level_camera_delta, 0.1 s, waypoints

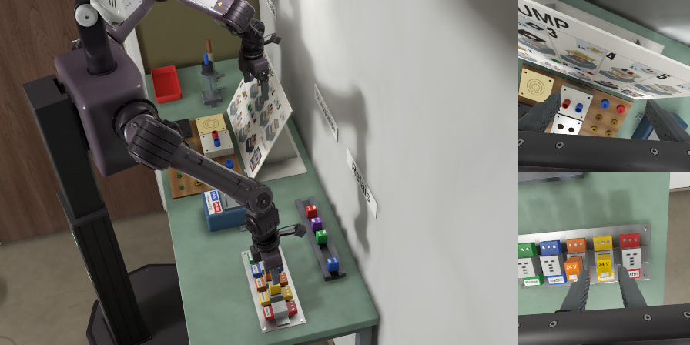R -60 1336 1085, 8 100 2, 22 0 -98, 37. L -97 1183 1712, 0 100 0, 48 0 -88, 110. Base. Camera 1451, -5 67 74, 100 7 0

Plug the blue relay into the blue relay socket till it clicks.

R522469513500500499500 L499500500500500500500 B500501500
